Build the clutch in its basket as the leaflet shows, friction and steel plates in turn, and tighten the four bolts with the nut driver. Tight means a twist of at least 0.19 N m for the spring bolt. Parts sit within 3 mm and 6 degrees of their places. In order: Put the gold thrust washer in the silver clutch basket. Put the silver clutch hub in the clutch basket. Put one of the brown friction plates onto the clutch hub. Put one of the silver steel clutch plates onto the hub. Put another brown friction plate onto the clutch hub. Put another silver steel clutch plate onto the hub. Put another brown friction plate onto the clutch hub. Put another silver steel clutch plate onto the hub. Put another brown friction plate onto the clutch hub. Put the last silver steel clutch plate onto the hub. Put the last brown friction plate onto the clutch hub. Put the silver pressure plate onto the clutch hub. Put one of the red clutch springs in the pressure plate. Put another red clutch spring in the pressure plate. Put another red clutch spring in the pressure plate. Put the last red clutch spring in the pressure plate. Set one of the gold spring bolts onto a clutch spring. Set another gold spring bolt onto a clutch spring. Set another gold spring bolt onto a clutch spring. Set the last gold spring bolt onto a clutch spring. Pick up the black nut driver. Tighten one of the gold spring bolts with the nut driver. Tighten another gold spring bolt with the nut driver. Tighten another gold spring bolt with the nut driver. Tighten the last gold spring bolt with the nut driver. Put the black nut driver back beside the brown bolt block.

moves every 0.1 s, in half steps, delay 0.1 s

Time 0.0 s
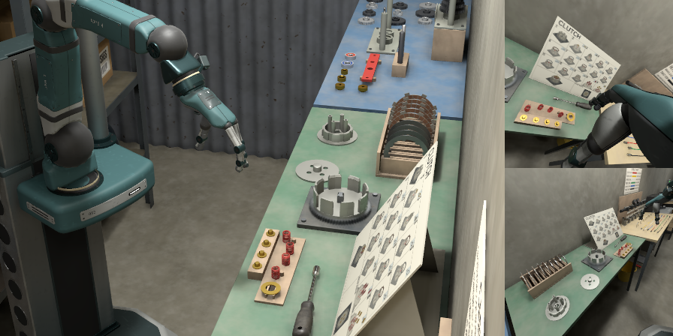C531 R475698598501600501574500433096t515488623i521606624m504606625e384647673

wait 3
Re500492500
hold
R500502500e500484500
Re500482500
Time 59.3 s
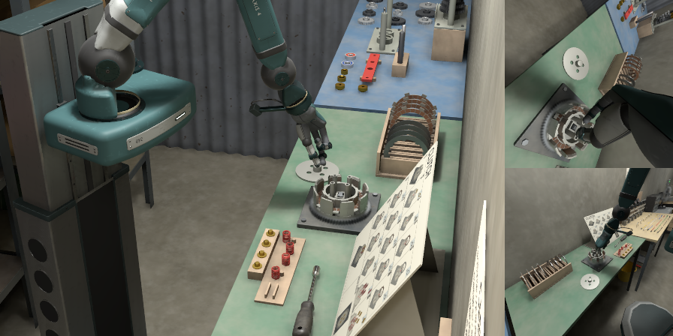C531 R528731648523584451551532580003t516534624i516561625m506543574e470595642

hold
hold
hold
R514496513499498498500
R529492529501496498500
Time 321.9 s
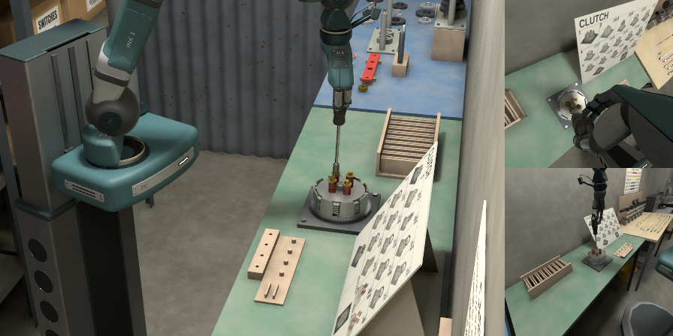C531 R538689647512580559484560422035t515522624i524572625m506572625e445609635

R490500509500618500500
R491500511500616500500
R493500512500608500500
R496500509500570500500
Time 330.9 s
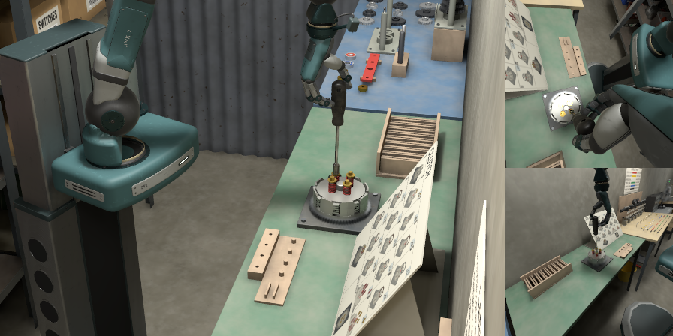C531 R537689648557580518423560476038t515520624i524572625m506574626e443608636

Rt501505499i500498500m500496499
R500498500499498498500t500499500i500499500m501500500
R499496498499484498500t500498500i500502500m500502500
R501494498500464500500t500496500i500504500m500504500
R504494493500432500500t500493500i500508500m500507500
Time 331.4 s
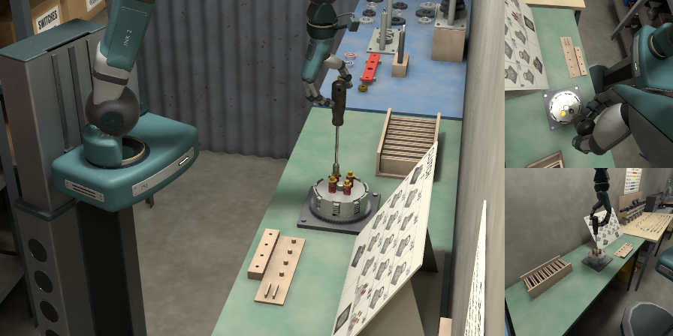C531 R537689648556580521425560472040t515519624i524573625m507575626e443608636

R507496490500404500500
R510498491500390500500
R511500495500386500500
R512500497499384498500
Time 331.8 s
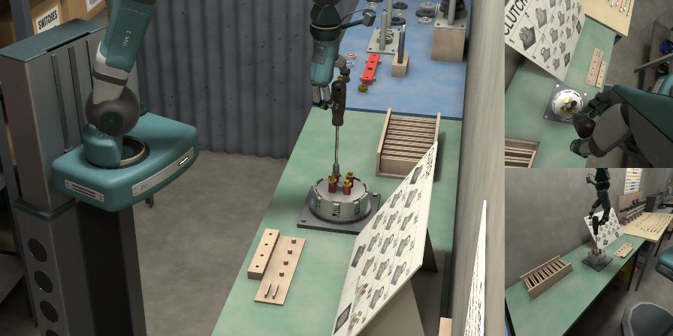C531 R538688647533580550455560434053t515513624i524581625m506582626e444608635

R512498499501384498500
R513500501500384500500
R513500502500384500500
R512500505500384500500
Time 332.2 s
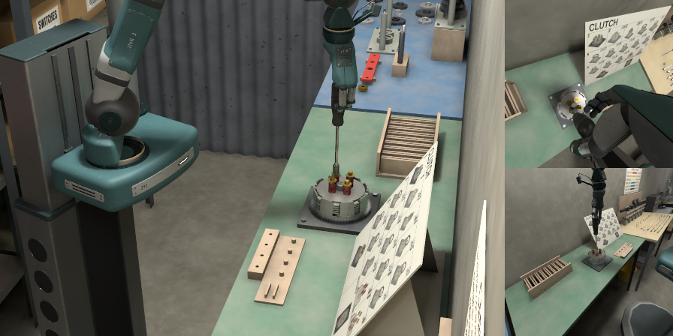C531 R539688647486580558519560422054t515512624i524581625m506582626e450611634

R509500508500384500500
R505500511500384500500
R505500511499386498500
R503500512499386498500
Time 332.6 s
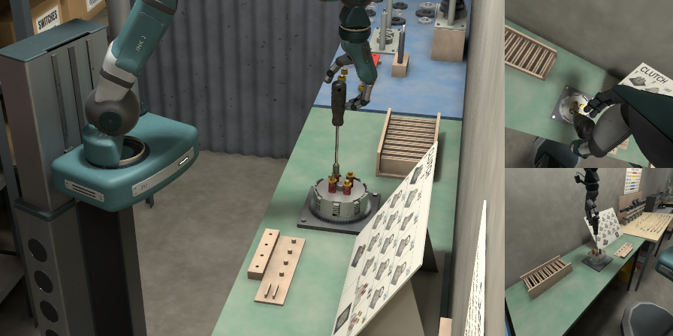C531 R539688648446580528570561462054t515512624i524581625m506582626e458614635

R499500513500386500500
R498500513500386500500
R495500512500384500500
R492500509500384500500
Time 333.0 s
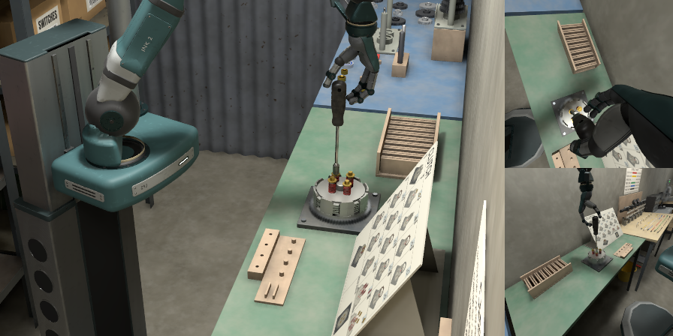C531 R539688649446580474572560534054t515512624i524581625m506582626e461616638

R490500507500386500500
R490500507500386500500
R487500506500386500500
R488498501500386500500
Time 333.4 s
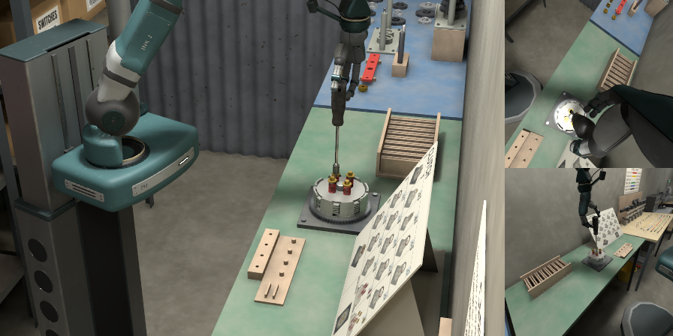C531 R539688649477580445531560574054t515512624i524581625m506582626e459615640

R487498498501386502500
R486500496499384502500
R488502495500384500500
R490504493500386500500
